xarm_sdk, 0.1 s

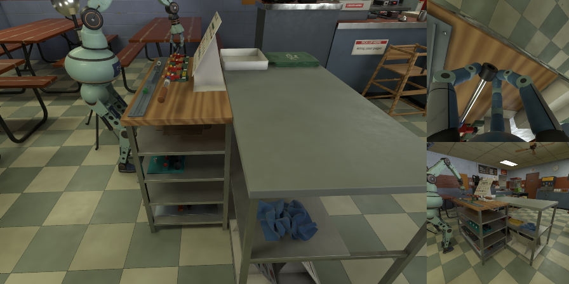R 485 236 916, 17 3 -99, 99 -1 17, 18, tips 0 -41 146, 7 1 147, -3 0 147. Base. Camera 662 -1657 1332, 3 83 -56, 100 -3 0
arm.set_servo_cartesian([484.5, 235.5, 915.7, 170.3, -1.7, 89.6])
arm.set_gripper_position(108)
arm.move_thumb(0.0, -40.5, 146.2)
arm.move_index(7.1, 1.4, 146.8)
arm.move_middle(-3.4, -0.2, 146.7)
base.move(0.0, 0.0, 0.0)

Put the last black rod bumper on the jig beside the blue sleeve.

arm.set_servo_cartesian([485.0, 229.5, 915.4, 170.3, -1.9, 89.7])
arm.set_gripper_position(122)
arm.move_thumb(0.0, -30.1, 144.2)
arm.move_index(-8.9, -5.0, 137.4)
arm.move_middle(11.9, -7.4, 136.4)
